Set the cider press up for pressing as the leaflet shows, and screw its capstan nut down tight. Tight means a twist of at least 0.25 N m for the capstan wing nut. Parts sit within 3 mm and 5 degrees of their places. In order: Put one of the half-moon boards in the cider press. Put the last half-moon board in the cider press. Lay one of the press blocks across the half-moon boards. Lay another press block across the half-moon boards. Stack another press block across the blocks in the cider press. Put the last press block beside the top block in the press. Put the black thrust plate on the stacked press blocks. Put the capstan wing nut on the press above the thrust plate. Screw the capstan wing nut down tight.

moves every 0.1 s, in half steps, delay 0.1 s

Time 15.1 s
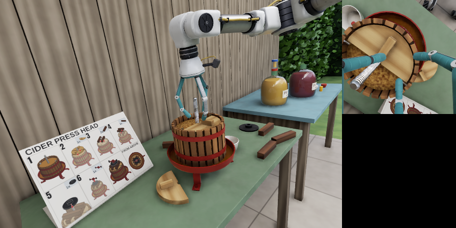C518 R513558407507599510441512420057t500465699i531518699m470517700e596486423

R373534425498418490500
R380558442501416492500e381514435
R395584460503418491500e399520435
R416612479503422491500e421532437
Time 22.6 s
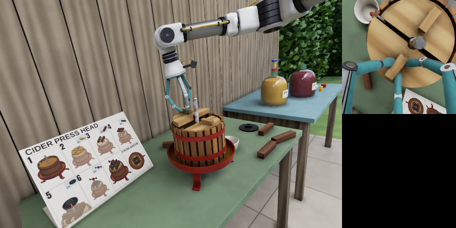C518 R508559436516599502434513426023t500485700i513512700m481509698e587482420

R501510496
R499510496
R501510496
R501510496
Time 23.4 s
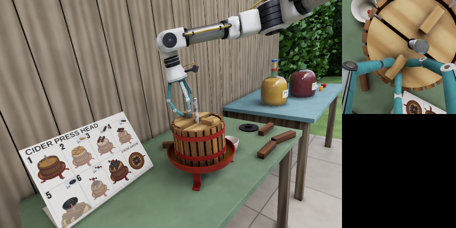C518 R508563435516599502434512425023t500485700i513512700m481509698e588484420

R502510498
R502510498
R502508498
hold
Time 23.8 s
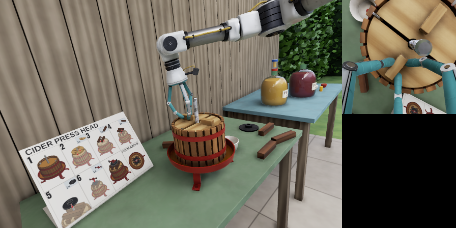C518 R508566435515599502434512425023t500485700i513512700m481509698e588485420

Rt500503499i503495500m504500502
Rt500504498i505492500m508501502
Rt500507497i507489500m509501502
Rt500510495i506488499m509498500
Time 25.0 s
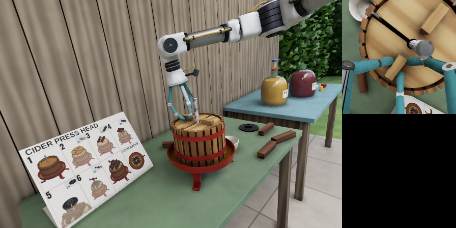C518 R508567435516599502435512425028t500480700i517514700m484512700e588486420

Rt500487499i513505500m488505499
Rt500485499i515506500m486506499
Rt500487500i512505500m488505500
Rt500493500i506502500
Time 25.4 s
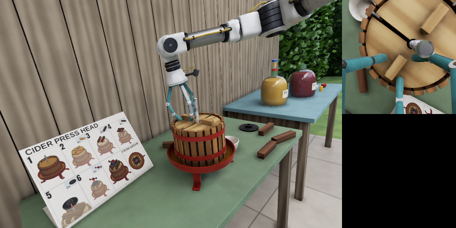C518 R508567435515599502435512425061t500463699i533520700m469519700e588485420

Rm497501500
hold
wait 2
R501494496
R501480496
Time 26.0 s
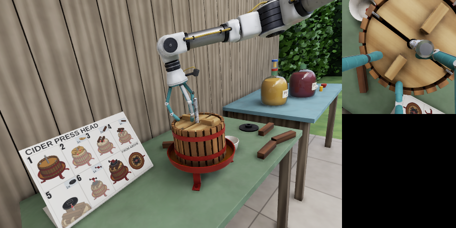C518 R508567435515599502435512425070t500459700i536521700m465520700e588485420

R502462498
R502444500500504500500
R503434504500508500500
R507446517500526500500
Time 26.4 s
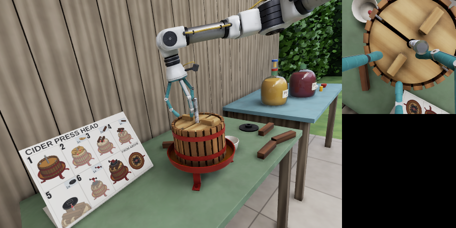C518 R508559436515599502434512426070t500459700i536521700m464521700e589483421

R512466537500548502500
R530490562501574504500e518492509
R551508581501592504500
R583518590503596504500
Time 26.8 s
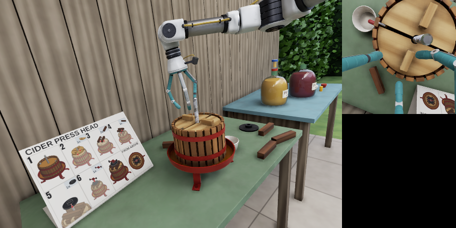C518 R512556445514599496411511455070t500459700i536521700m464521700e592481422

R607524589503588504500
R628526581505570503500
R639528572505556503500
R643532561505542503500
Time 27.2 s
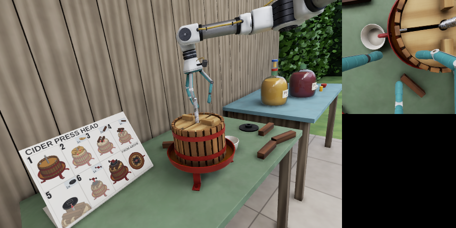C518 R531561460509599493400509499070t500459700i536521700m464520700e609482427

R644534557505536503500e625494511
R644538553505532503500e616488506
R643542551504532501500
R641550551502534502500
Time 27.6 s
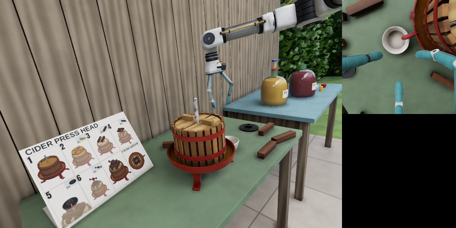C518 R555568471506600494402507520070t500459700i536521700m464520700e631481430

R639554551504538501500
R638558552504540501500
R638560552504540501500
R638560552504540501500
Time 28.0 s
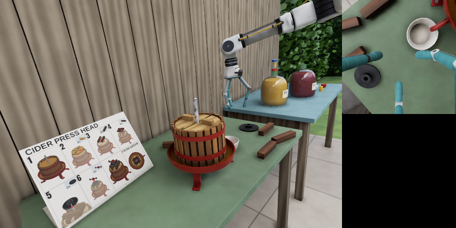C518 R575577479504600494408506539070t500459700i536521700m464520700e642480429

R638560552506540501500
R637560550506540501500
R637560550506538501500
R631560547504536501500
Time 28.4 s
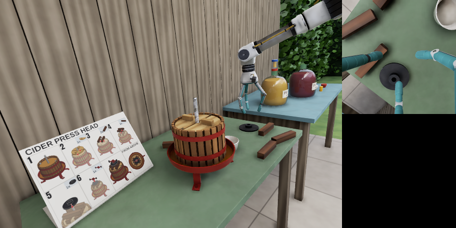C518 R601590491502600497422503562070t500459700i536521700m464520700e653478426

R618562542504532499500
R590558533504524499500
R560552519504514499500
R531534507
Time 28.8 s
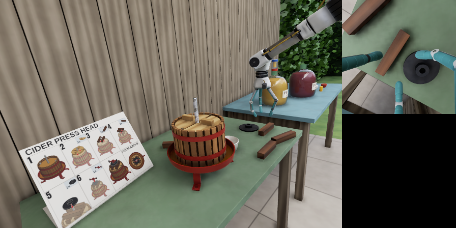C518 R618600498501600498432502573070t500459700i536521700m464520700e653481426

R514516500
hold
hold
hold
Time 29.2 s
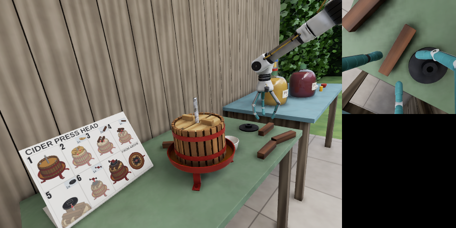C518 R619603499501600499433502574070t500459700i536521700m464520700e653483426

R499496494500502500500
hold
R499504494
R499522492e472522504
R498544490
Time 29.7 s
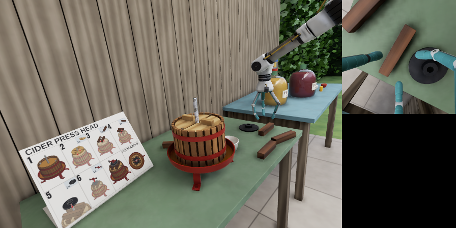C518 R619604498501600498433502575070t500459700i536521700m464520700e652483426

R497562492
R499568492
R499560494
R501542494
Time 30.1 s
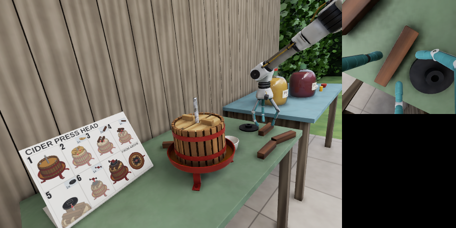C518 R619616498501600498433502575070t500459700i536521700m464520700e646491425

hold
R501504496502502498500
hold
hold
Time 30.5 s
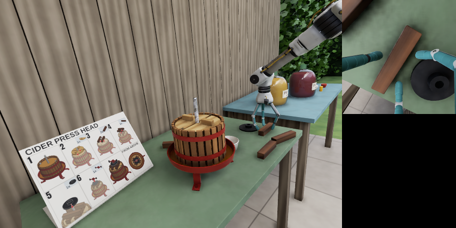C518 R619619498502600499434502575070t500459700i536521700m464520700e644493425

R501496494500500500500
hold
hold
Rt500510500i491495500m509495500
Rt500512500i489494501m510494501
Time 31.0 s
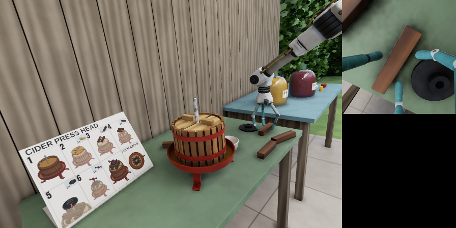C518 R619619497502600498434502575069t500459700i536521700m465520700e644493425

Ri490494501m510494501
Ri489494500m510494500
Rt500502500i488494500m511494500
Rt500501500i488493499m511493499
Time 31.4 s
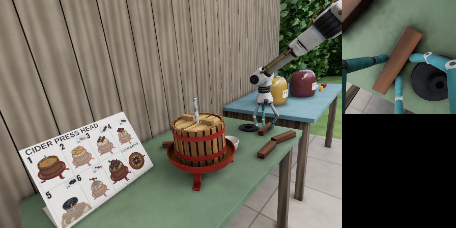C518 R619619497502600498434502575040t500470700i521512700m479512700e644493425

Ri489493499m511493499
Rt500503499i488491497m512492497
Rt500505499i488490496m512491497
Rt500509498i491490496m510491497
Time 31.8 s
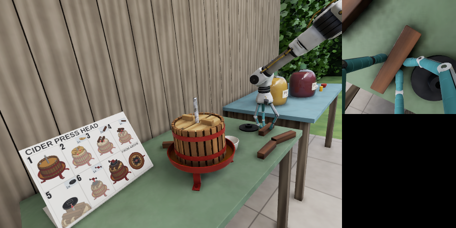C518 R619619497502600498434502575024t500468700i509507700m491507699e644493425

Rt500513497i496491496m504492497
Rt500517496i501493497m499494498
hold
hold
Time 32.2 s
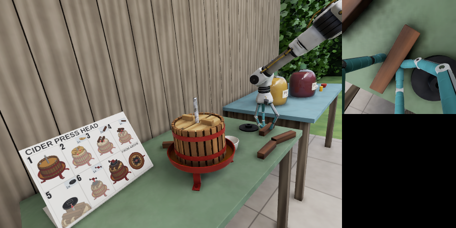C518 R619619497502600498434502575021t500468700i507506698m494506699e644493425

R499476496
R499458494
R497434492500498500500
R487420484500494500500
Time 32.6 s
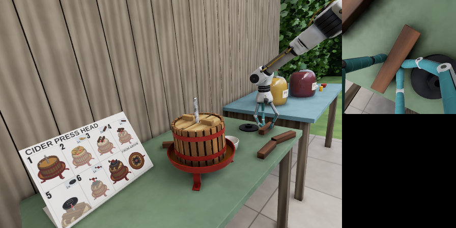C518 R619615497502600498434502575021t500468699i508506698m493506698e647489426

R463412469500482500500
R436410453500470500500
R412414439500458500500
R398416431500452500500
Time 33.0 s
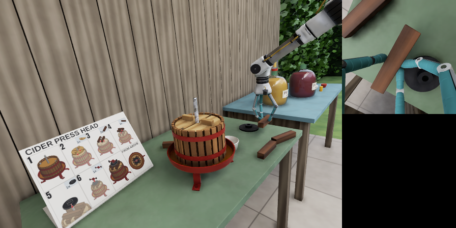C518 R612602492502600499426502567021t500468699i508506698m493506698e655479426

R391420426498450500500
R389422424498448500500
R389424424498448500500
R389424424500448500500
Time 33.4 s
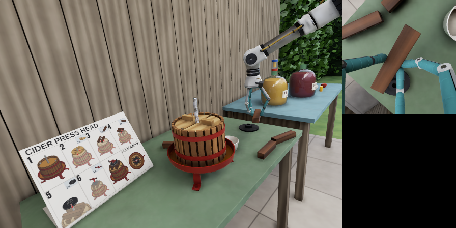C518 R594589480502600499409502542021t500468699i508506698m493506698e656476426

R389424422500448500500e469498511
R389422424498448500500
R389420424498448498500
R391422424498448498500
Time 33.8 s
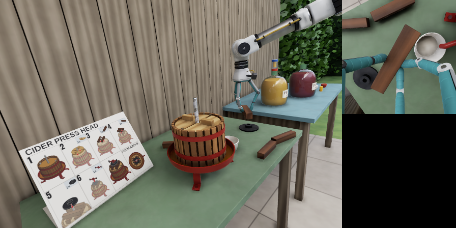C518 R577578469503600500401503516021t500468699i508506698m493506698e653475427

R391424424500448498500
R389426424500448500500
R387432422500446500500
R383440421500446500500
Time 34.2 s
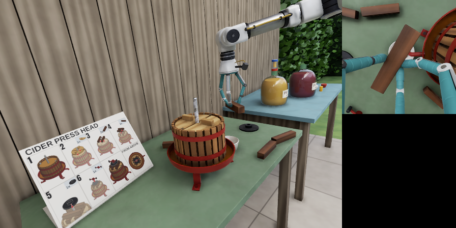C518 R556564454503600501402503481021t500469699i508506698m493506698e640478429

R380454417500446498500
R378466416500446498500e395516502
R382482419500450500500
R392494428500454500500
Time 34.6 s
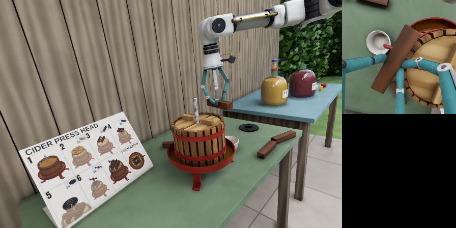C518 R539557442504600501411504455021t500469699i508506698m493506698e627481430

R416508442500464500500
R441514459500476500500
R470512476
R488506488500494502500
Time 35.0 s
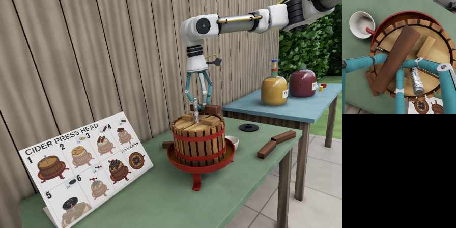C518 R522558431504600502424504435021t500469699i508506698m493506698e611484427

hold
hold
hold
hold
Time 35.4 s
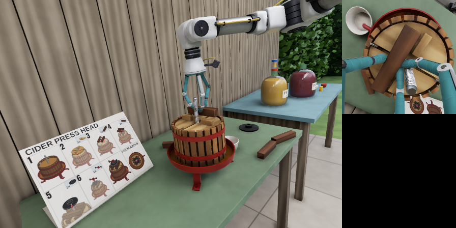C518 R521559430503600502425504433021t500469699i508506698m493506698e611484427

R497498494504502499500
R495500493508502501500
R495504493
R499508494
R501510496
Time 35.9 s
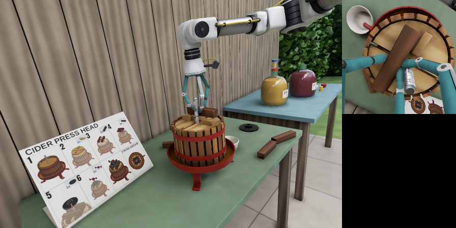C518 R520560430503600505425506434021t500469699i508506698m493506698e610485427

R502512498
R500510498
R500510498
R499510496
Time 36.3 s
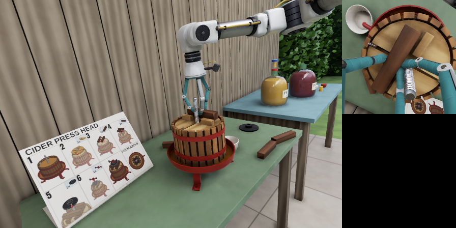C518 R520562430503600506425506434021t500469699i508506698m493506698e610486427

R501512496
R501512496
R502508498
hold
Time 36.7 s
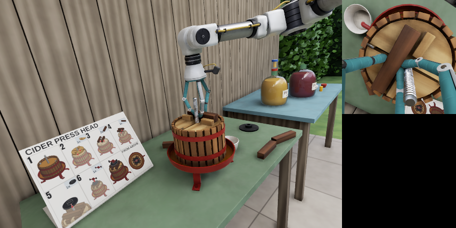C518 R520564430503600506425506434021t500469699i508506698m493506698e610487427

hold
Rt500490500i506503500m492505500
Rt500487500i509505500m492504499
Rt500486500i509505500m492504499
